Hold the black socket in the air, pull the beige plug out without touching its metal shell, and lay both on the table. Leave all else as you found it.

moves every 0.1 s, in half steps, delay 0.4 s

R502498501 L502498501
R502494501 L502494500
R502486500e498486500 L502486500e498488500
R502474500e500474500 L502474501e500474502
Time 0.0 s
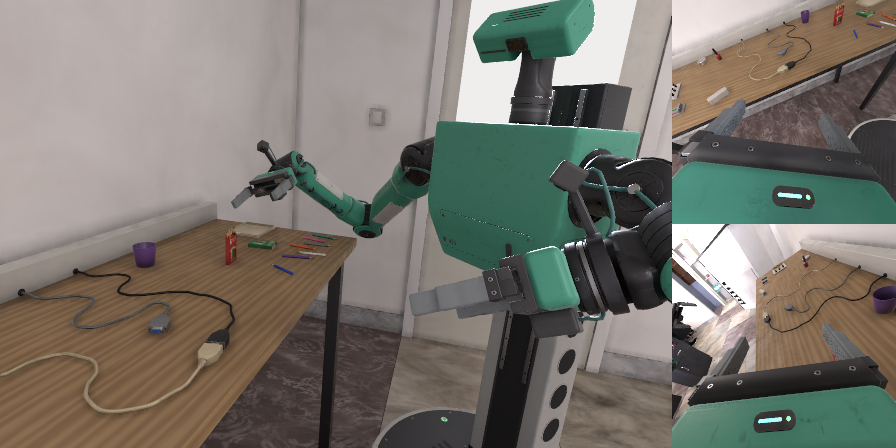C514 R455550488469528409414531539110e537583584 L530546347423547543562536570110e643581321

R502462501e500462500 L502462501e500462500
R502452501e496456501 L502452501e497456497
R502446500e492454502 L502446500e495454495
R502452500e496456501 L502454500e497456497
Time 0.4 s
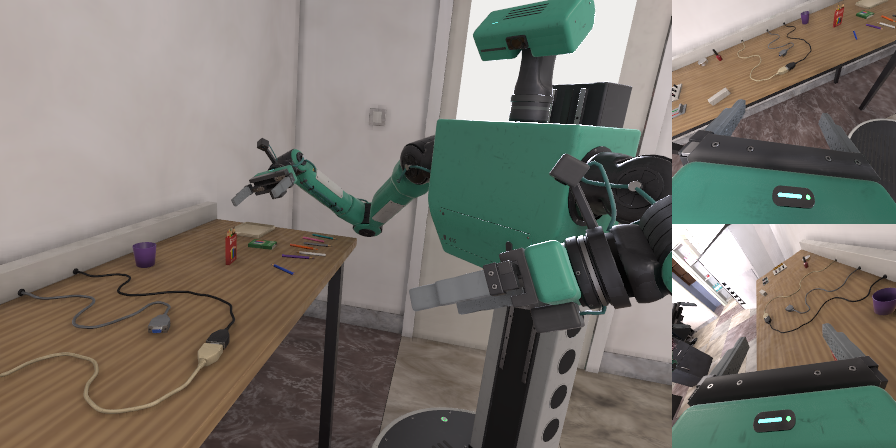C514 R455547488469528409414531539110e537579585 L530543347423547543562536570110e643578321

R500458502e500460500 L502460501e500460500
R502460501e500460500 L502460501e500462500
R502458501e498460500 L502458501e498460500
R502458500e498460500 L502458500e498460500
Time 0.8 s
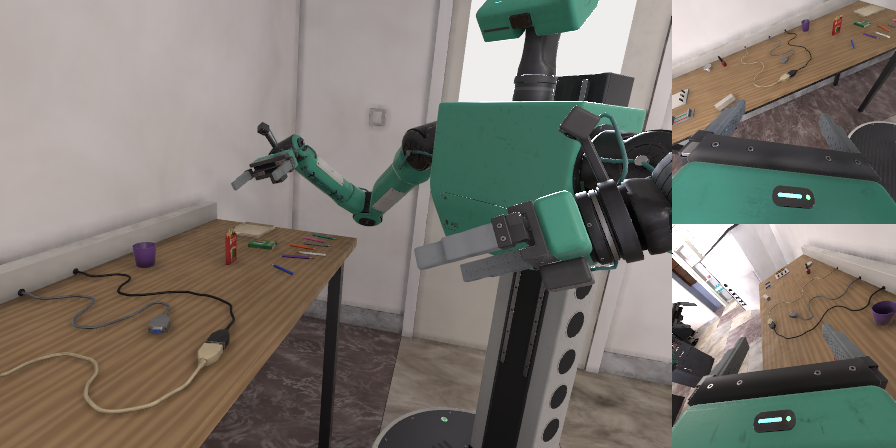C514 R455536488469528409414531539110e536570585 L530532347423547543562536570110e642568320

R502458500e498460500 L502458500e498460500
R502460501e500460500 L502460501e500460500
R502460501e500460500 L502460501e500462500
R502460501e500460500 L502460501e498462500
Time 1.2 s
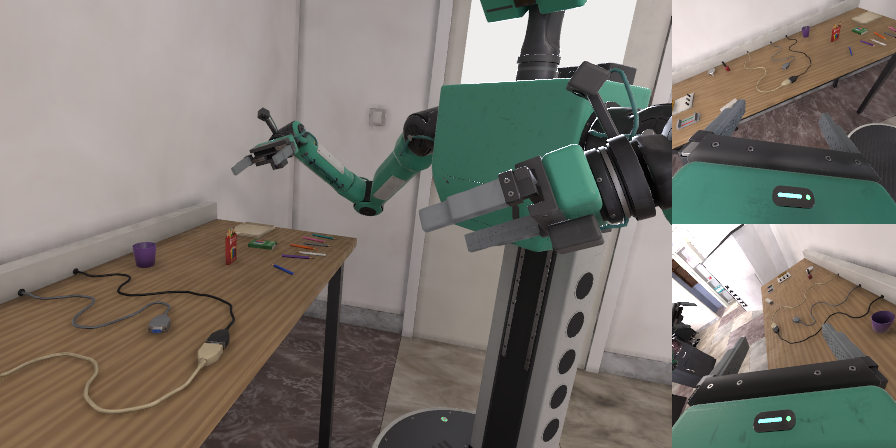C514 R455527488469528409414531539110e536561585 L530523347423547543562536570110e642559321

R502458500e498460500 L502458500e498460500
R502458500e498460499 L502460500e500460500
R502462501e502462500 L502464501e500462502
R502472501e506466499 L502470501e503468505
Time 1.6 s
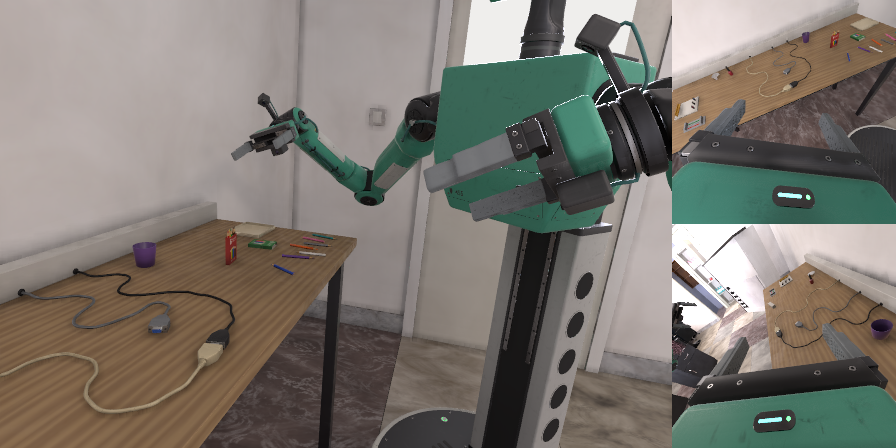C514 R455519488469528409414531539110e536552585 L530515347423547543562536570110e642550321

R502482501e505478497 L502482501e503480505
Re501492498
hold
hold
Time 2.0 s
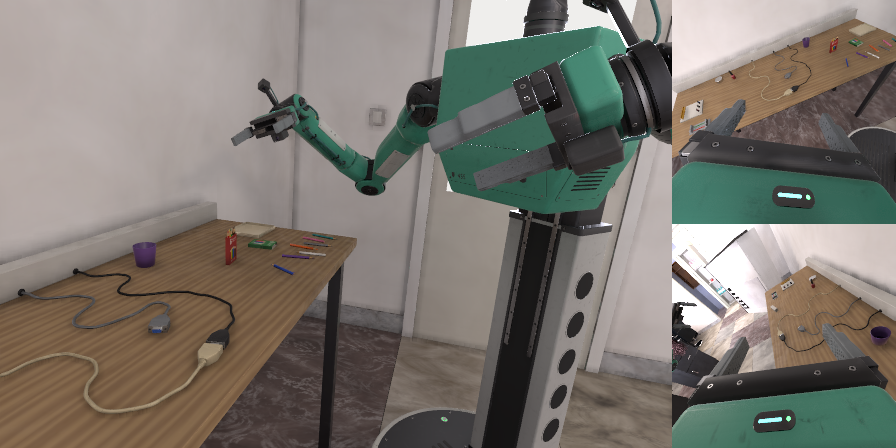C514 R455511488469528409414531539110e536545585 L530508347423547543562536570110e642544321

L502496500
hold
R503502495 L499500502500502500500
R504510483504498501500 L489508507500504498500
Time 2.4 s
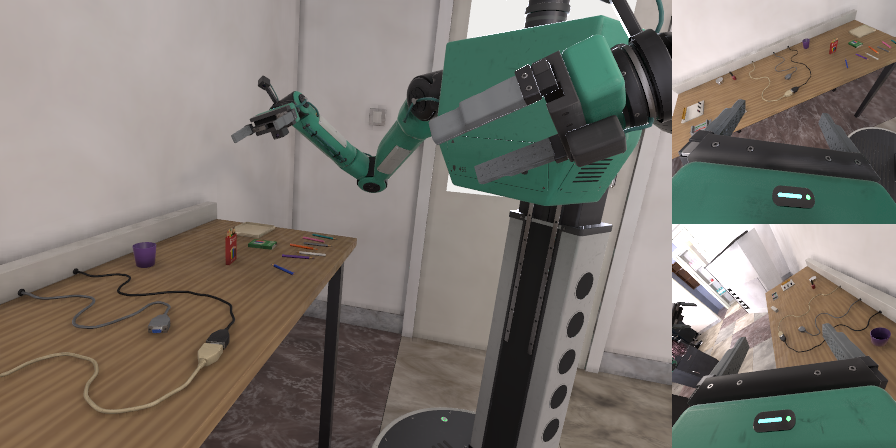C514 R455510488469529409414531539110e537543584 L530507347423547543562536570110e643541322

R503522464511494501500 L476516512499508496500
R504536441517492502500 L461526518498514492500
R504546425521490501494 L448536523498520490494
R506554416525488502500 L438542526497522488500
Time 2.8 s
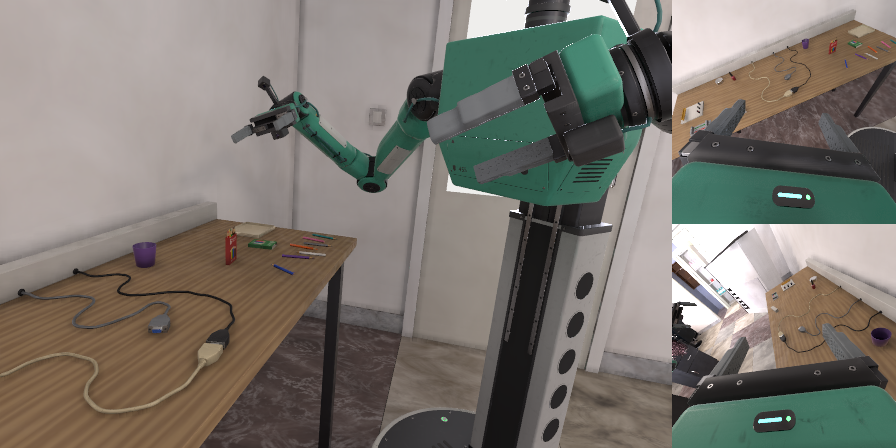C514 R456511486469530409413531539110e536542584 L529507348424548545563536569110e642541321

R508556416525488502492 L436546531497524488486
R508556418525488502500e414480460 L436546531497524488500
R508554416525488502493e417512434 L436546531497524486493
R507554414525488502500e425534414 L435544529497524486500
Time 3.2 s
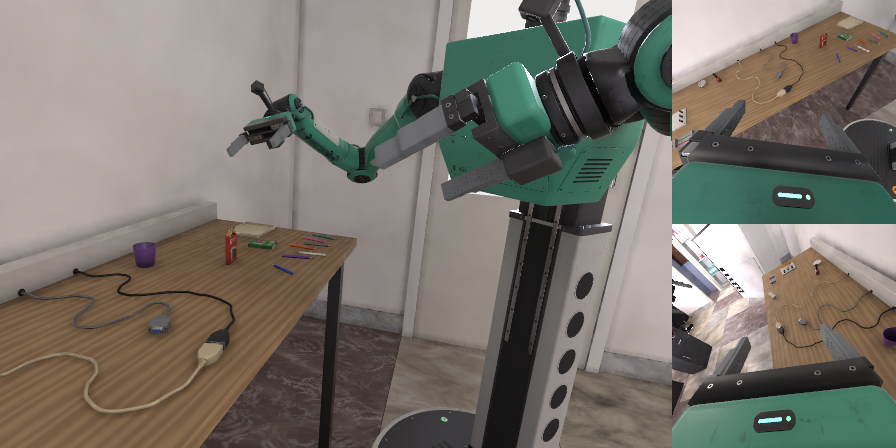C514 R456522470476543413410524537104e523532585 L517515353435554554574531559104e628541319

R507554414526486504492e434542401 L435544529497524488492
R507554414526486504500 L437546528497524488500
R507554414525488502493 L437546528497524488493
R508554416527488501500 L435544529497524488500
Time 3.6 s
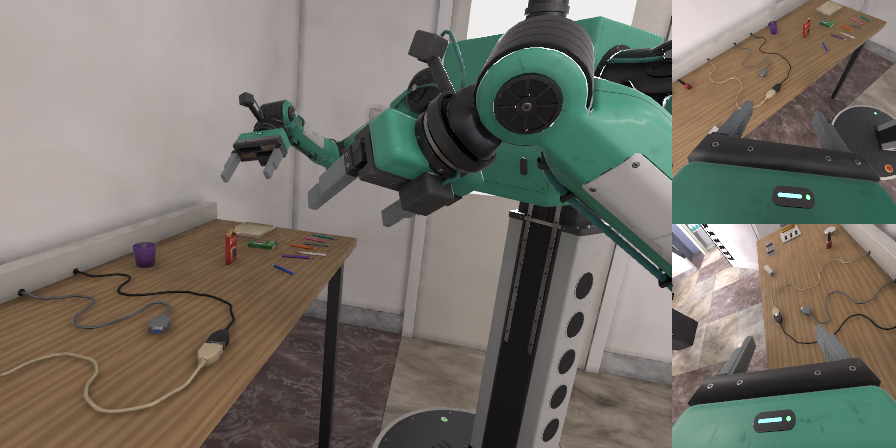C514 R457535451483559421407516532089e505533573 L502526360452561563587524543089e607542322

R506556418525488502492 L435544527497524488492
R505560420525488502500 L436546526497524488500
R506564424525488502493 L437546528495524489493e405476547
R504568427526488504500 L435544529495522487500
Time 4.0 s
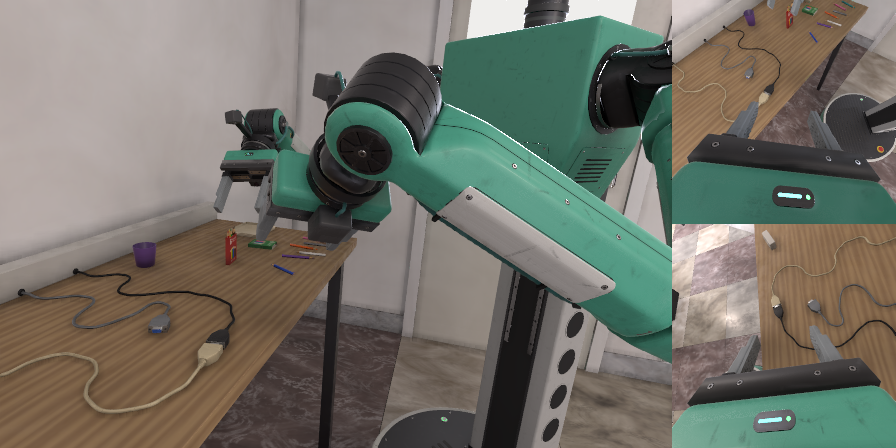C514 R457547431490574434403508524074e493541550 L487537366472566570596516524074e587540327

R502570434526488504493 L439542528497522488493
R502570444523488502500 L446538524496520491500
R503562456517492502500 L457532519496514493500
R501546473509496502500 L471520516497506497500
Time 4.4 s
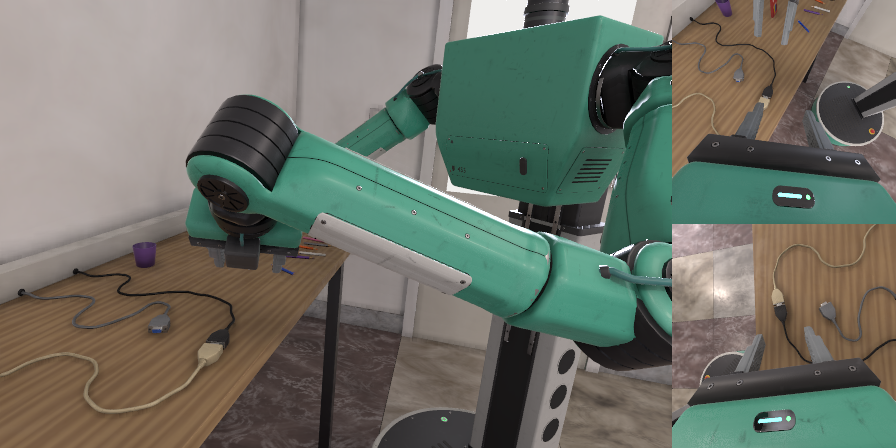C514 R458562414494586449401503516059e487544527 L472548372492569572600506505059e567534337

R503526487 L486512512
R503508495
hold
L502498500500500500500
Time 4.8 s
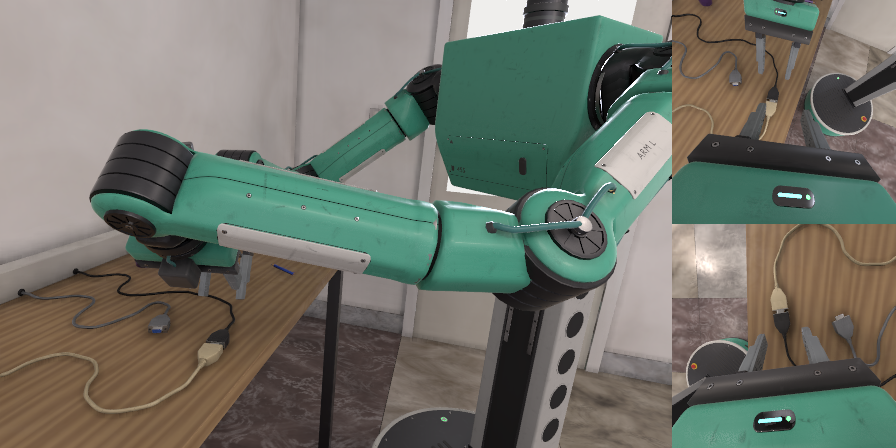C514 R458576403496592461400500510052e485545514 L462556376505570571600500494052e552527346

L502498500
hold
hold
hold
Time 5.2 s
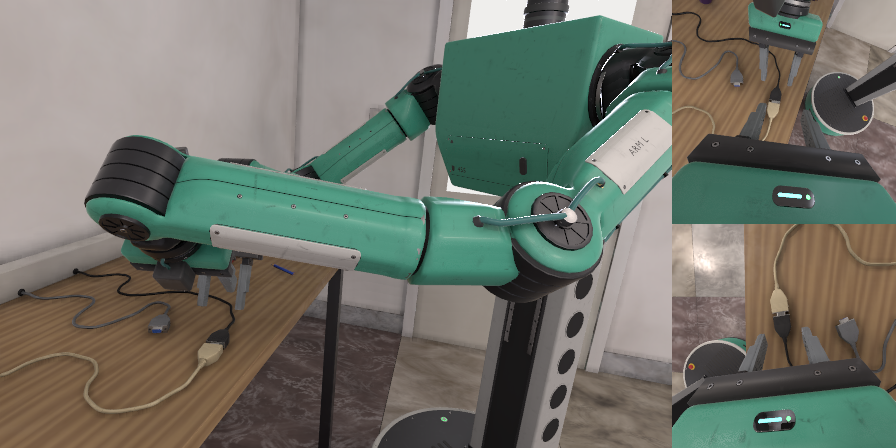C514 R458578403496592460400500510052e486545513 L461556377504571571600500494052e551526347

R504496501 L504496501
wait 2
R503504497
R504516493
R505530486500502500500
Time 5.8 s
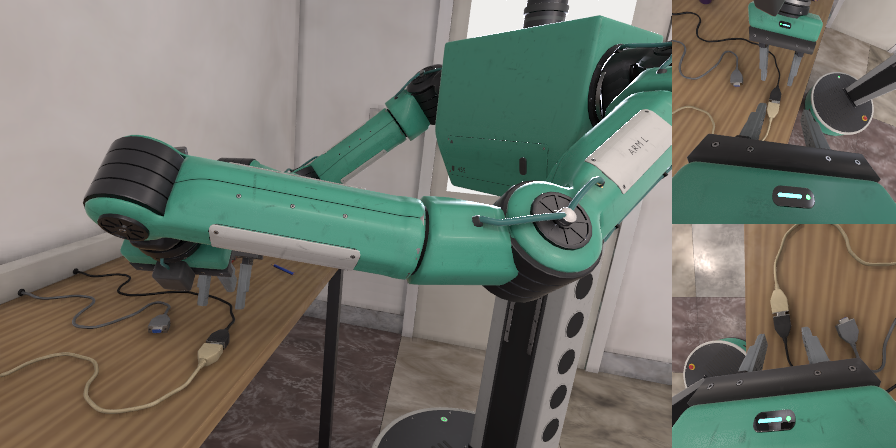C514 R458578403496592460400500510052e486545513 L461556377505571571600500494052e552526347

R504540483
R503540481500502500500
R502534485
R502522491
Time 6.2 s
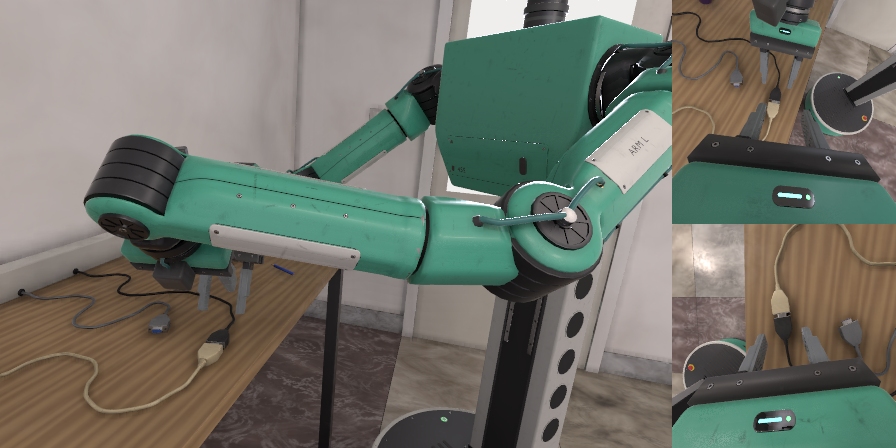C514 R458581401496592460401500510052e487546512 L461556377505571571600500494052e552526347

R502512493500500500500
hold
hold
R500498502500500500467
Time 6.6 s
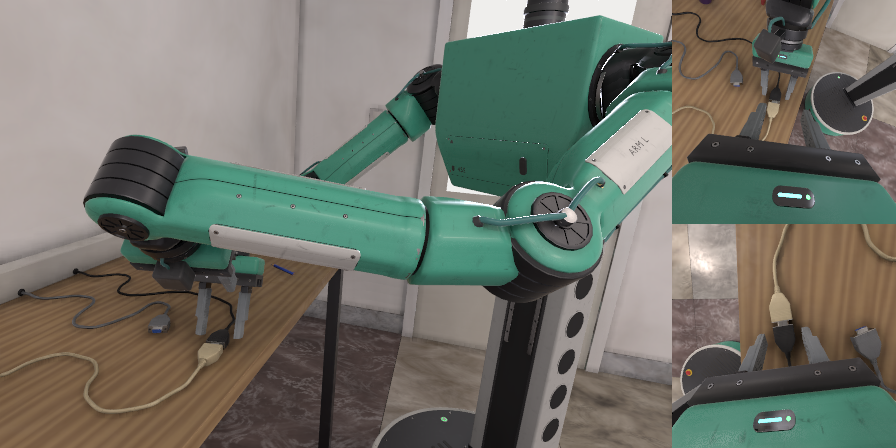C514 R459589398496592461401500511052e489549509 L461556377505571571600500494052e552526347

hold
hold
hold
hold
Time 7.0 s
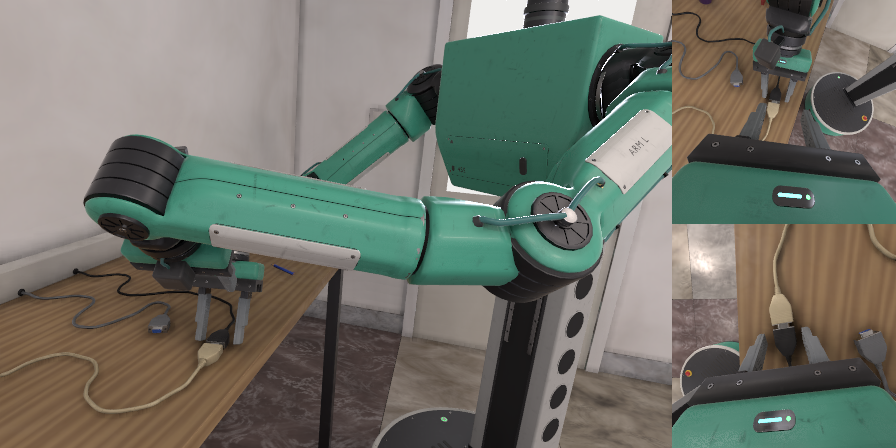C514 R459590397496592461401500511048e489549508 L461556377505571571600500494052e552526347

hold
R502488500 L501500504
R502476501 L498504509
R503456503e493494496 L496512516
R503442503500498500500 L493518520500502500500
R503436505500496500500 L489520523
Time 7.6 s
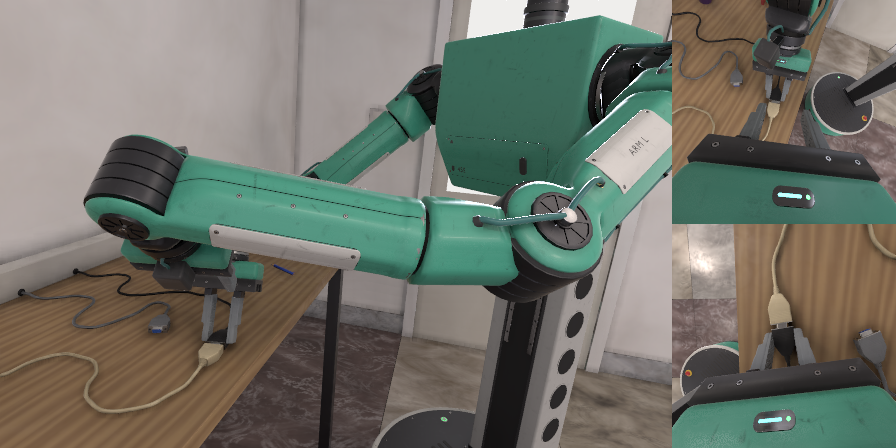C514 R458590397496592461401500511030e488549508 L461556377505571571600500494052e552526347

R502438510500496500500 L489518523
R502454510500496500500 L494514516
R501472506 L497508511500500502500
R500486502
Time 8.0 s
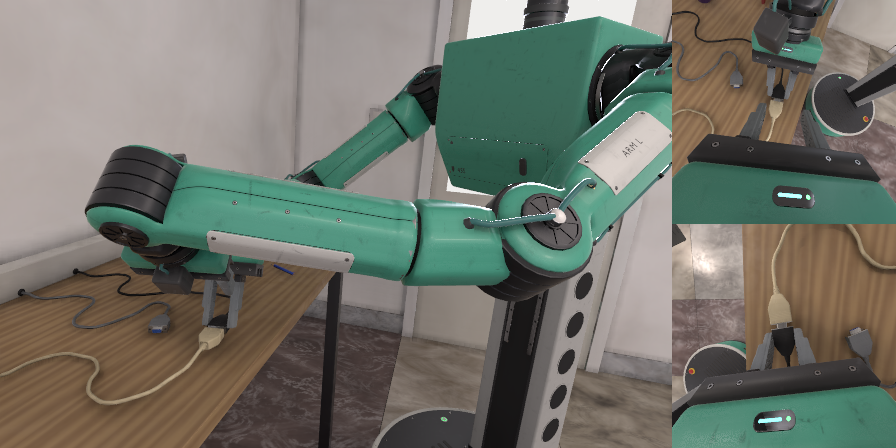C514 R459580398496592461401500510030e486546508 L459559380505570571600500493052e549527350

R502494501
hold
hold
L504506507
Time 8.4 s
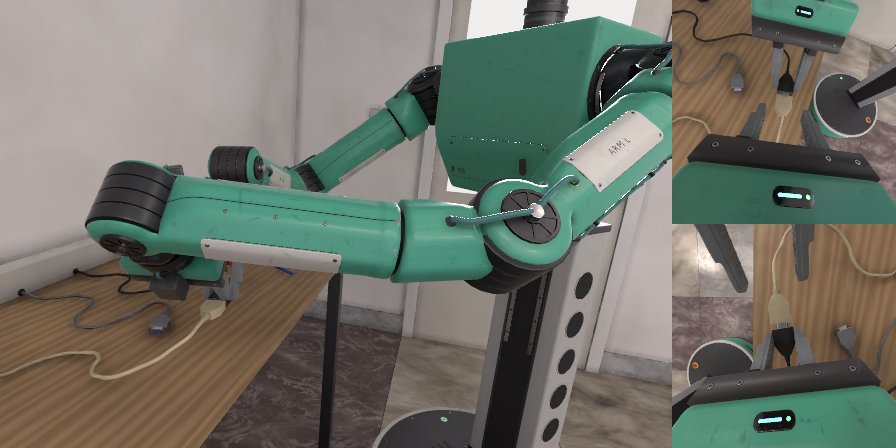C514 R458571399497592461400500508030e484543509 L457563384505570571600500493052e548527352

L504518517
L505528528
L506530532
L506524525
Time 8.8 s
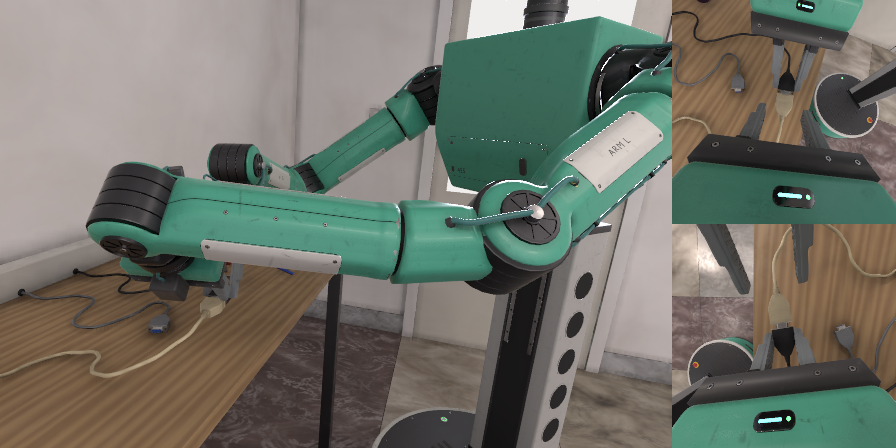C514 R459571400497592461400500508030e484543509 L457563384505570571600500493052e548527353

L504514516
L504504507
hold
L502498500
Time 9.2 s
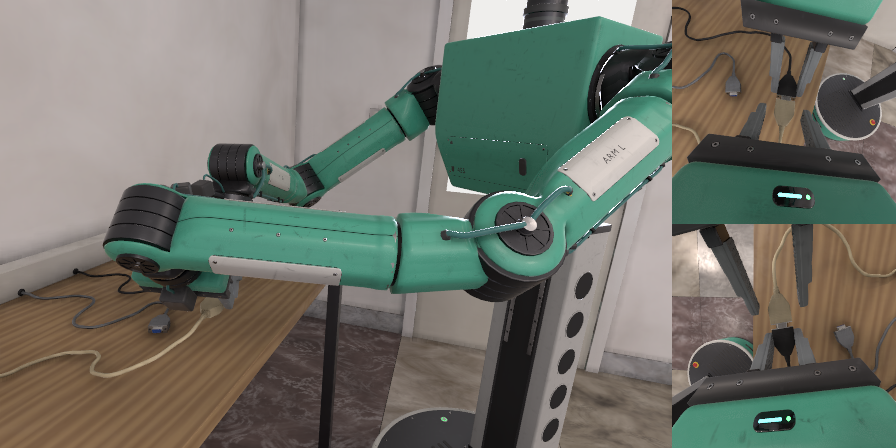C514 R459571400497592461400500508030e484543509 L458569390505570571600500493052e549530355

L502498500500500500467
hold
hold
hold
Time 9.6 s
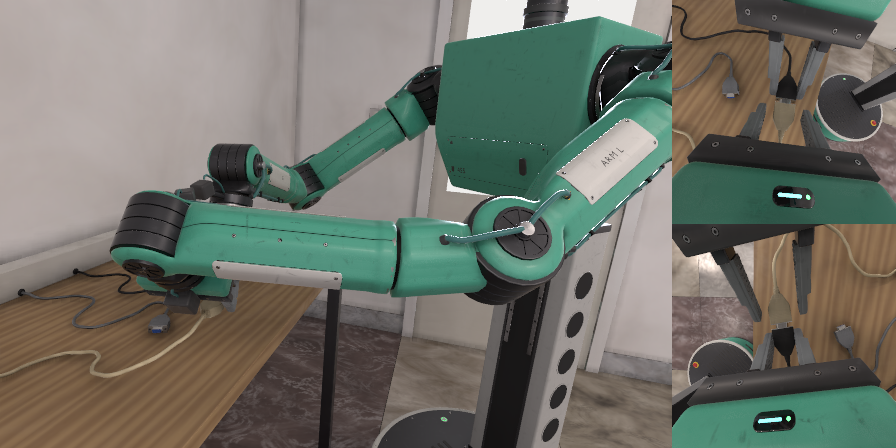C514 R459571400497592461400500508030e484543509 L458571391505570571600500493052e549532356

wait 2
L503498495
L501498489
L500498484
L500498477
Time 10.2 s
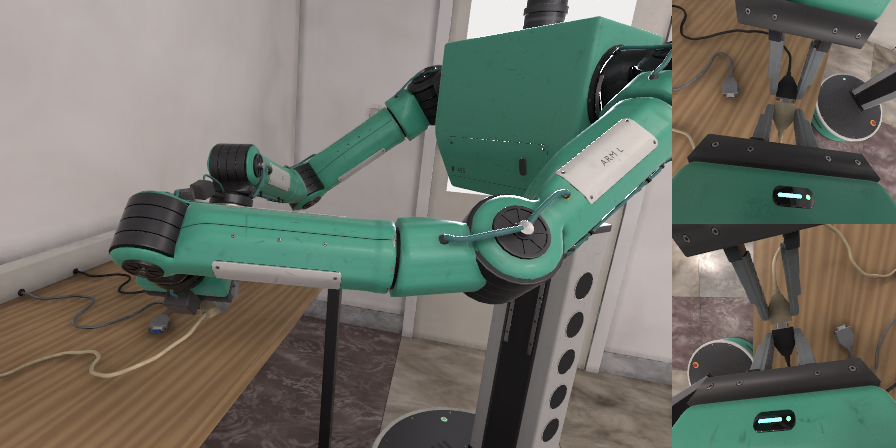C514 R459571400497592461400500508030e484543509 L458571391505570571600500493030e549532356

L500498469
L500498459
L500496459
L501498471
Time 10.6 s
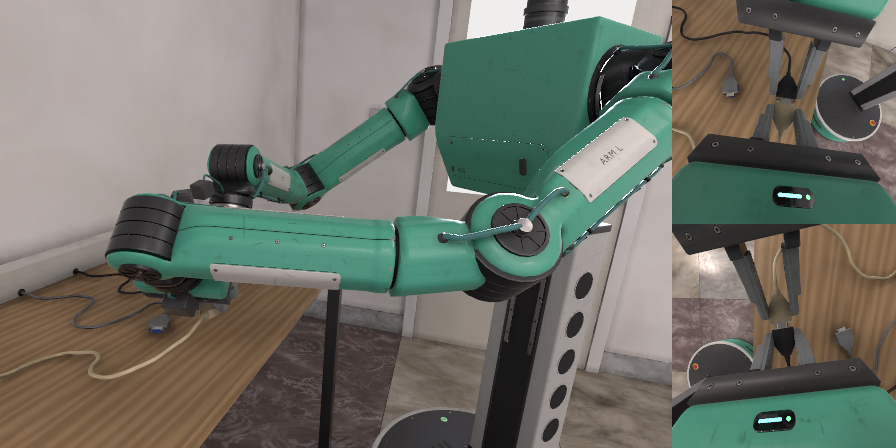C514 R458571398497591459400500508030e484543509 L458571389506569572600500492030e548531356

L500498477
L501496481
hold
hold
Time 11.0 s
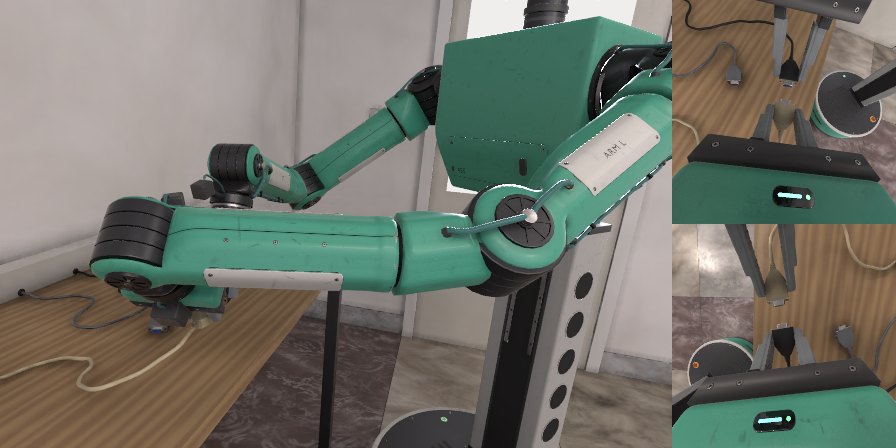C514 R459571400497592461400500508030e484543509 L457571381505570571600500493030e548528354

hold
hold
R502506500 L502508501500498500500
R502518501 L502518501
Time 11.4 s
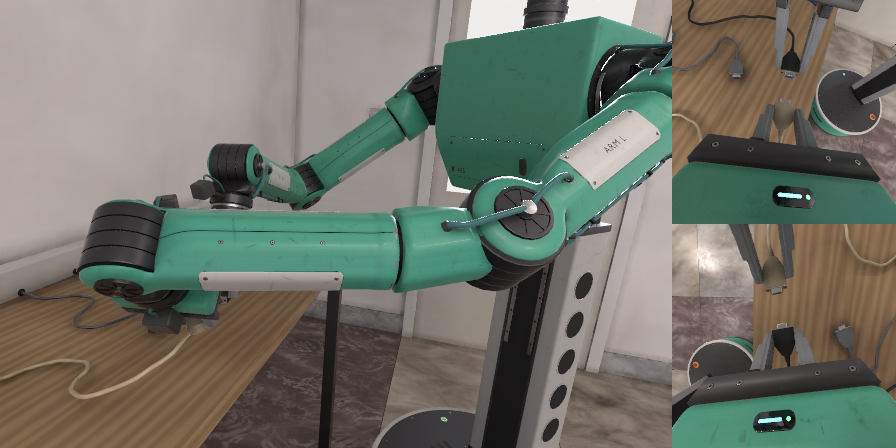C514 R459571400497592461400500508030e484543509 L457571379505570571600500493030e547526353

R503536503500502500500 L505534503500496500500
R503548503 L503548505500492500500
R502554501500502500500 L503556505500492500500
R502554501498502500500 L503552503498494500500
R502542501 L504542501498496500500
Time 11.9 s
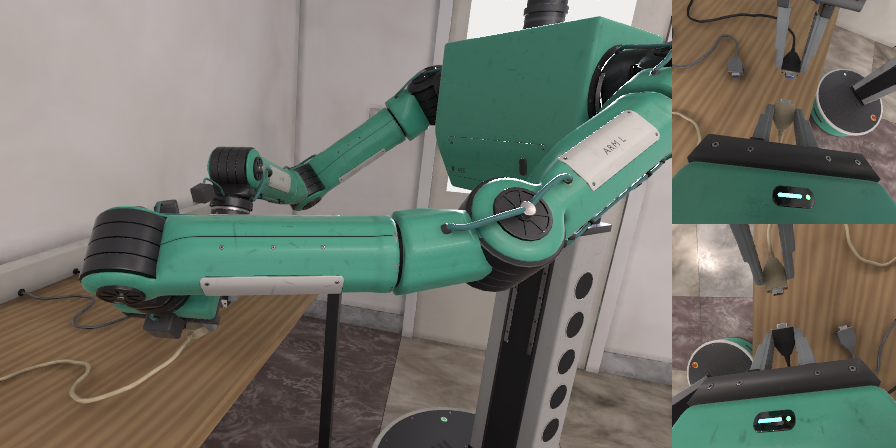C514 R459575400497592461400500508030e485545510 L457574379504570571600500494030e547528354

R502528501 L504528499
R502516501 L504516501
R502510501 L504508501
hold
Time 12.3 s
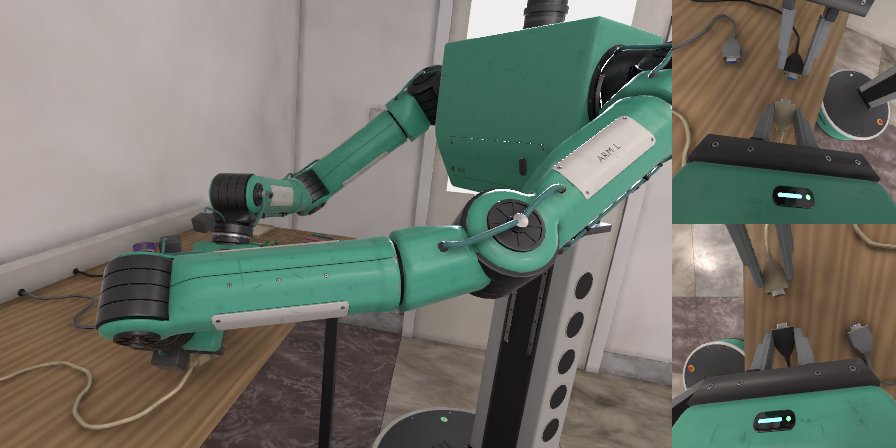C514 R459587400497592460400501510030e488548511 L457586380501571571600500499030e547531357

hold
R502500500500502500522 L504500501500500500522
R502498500 L504498501
R502488501500500500500 L504488499
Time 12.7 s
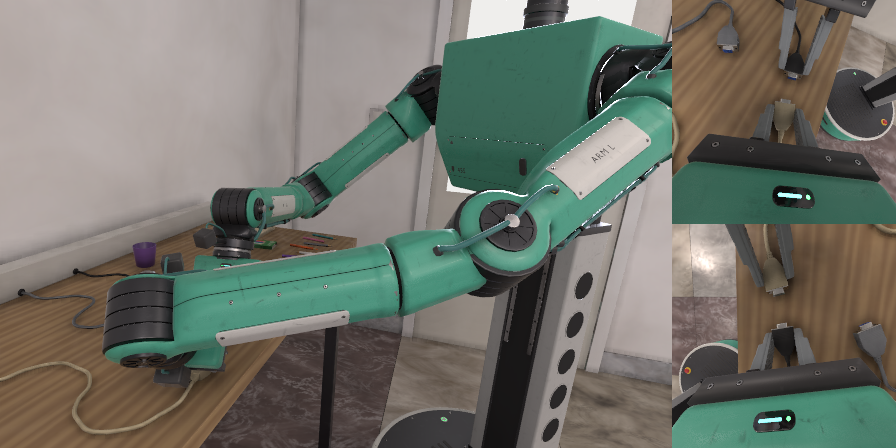C514 R459590400497592460400500510030e489549511 L457589380500571571600500499030e547531358

R505474503 L508474498
R507458511e496494501 L513458493
R508444516 L517442487e515502478
R513434528 L523430478e521502470
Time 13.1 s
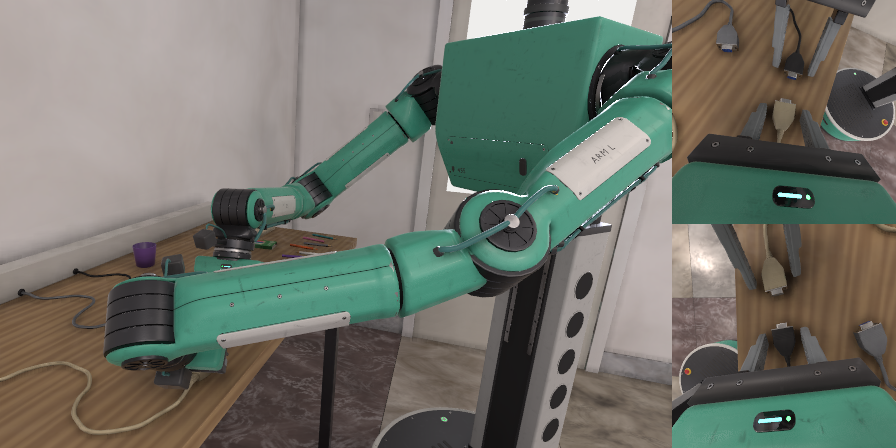C514 R459590400496592460401501510052e489549511 L457590380501570571600500499052e547531358

R518428537 L530430472
R518434539 L531436469
R517446535 L528446472
R513464528 L521462478
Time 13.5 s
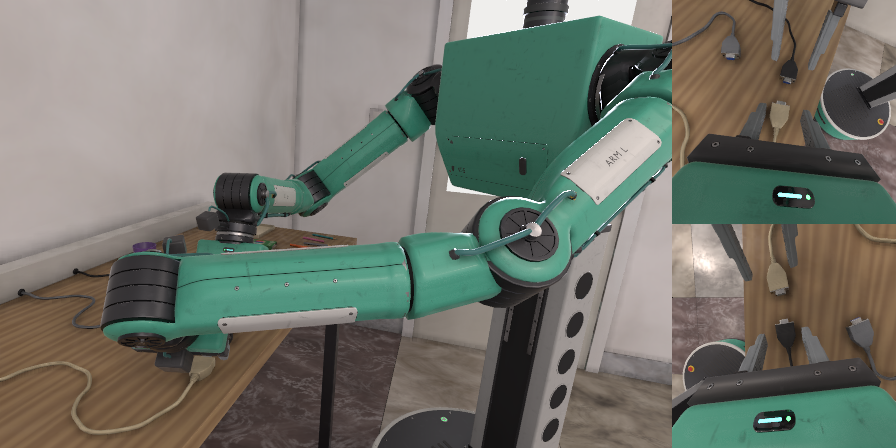C514 R460580403496592460401500510052e487547515 L459579377500571571600500499052e553533351

R509478518 L516476488
L509488494
R502496501
R502498501
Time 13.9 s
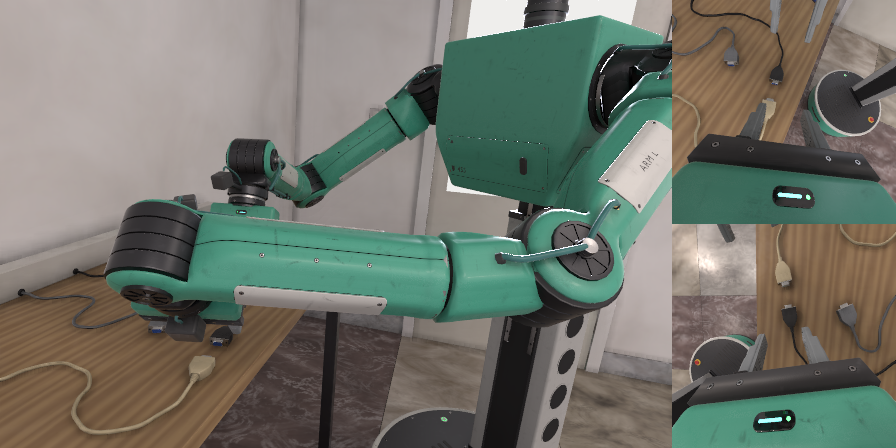C514 R464567411496592460401500510052e485543521 L465567371500571571600500499052e558532343

hold
hold
hold
hold
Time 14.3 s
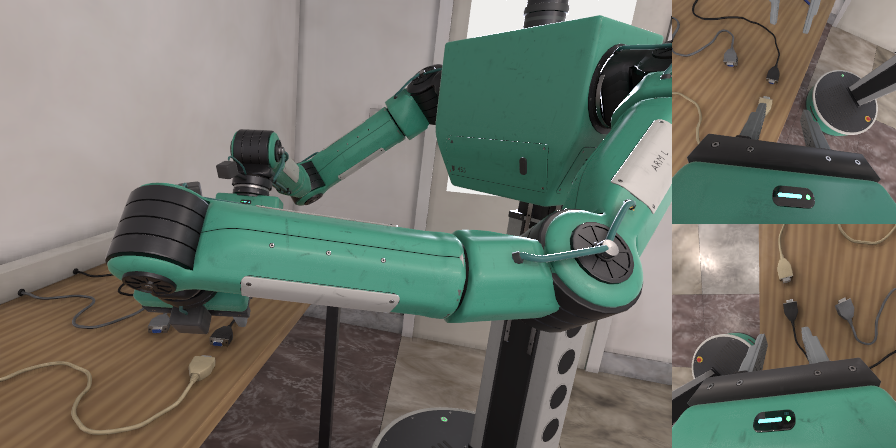C514 R464566412496592460401500510052e485543522 L466565369500571571600500499052e559532342

hold
hold
hold
hold
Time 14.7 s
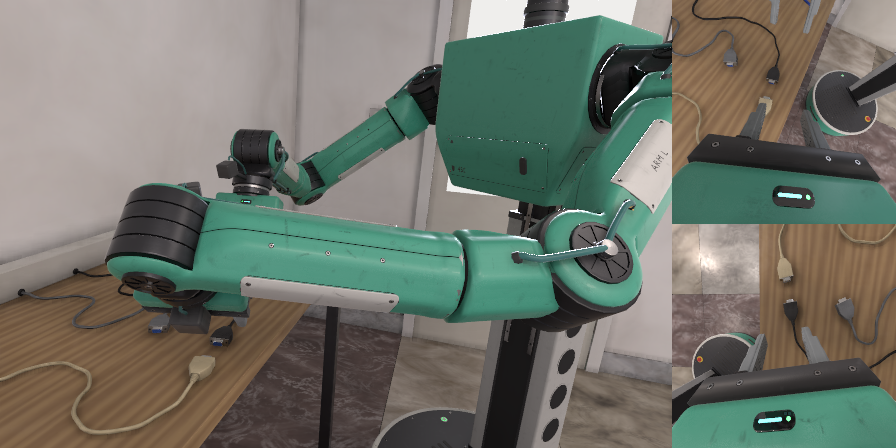C514 R464565413496592460401500510052e485543522 L466565369500570571600500499052e559532342

hold
hold
hold
hold
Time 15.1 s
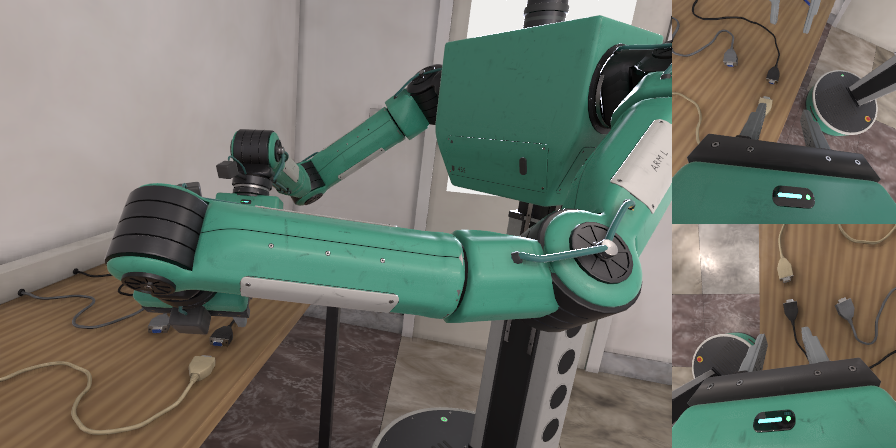C514 R464566413496592460401500510052e485543522 L466565369500570571600500499052e559532342

done
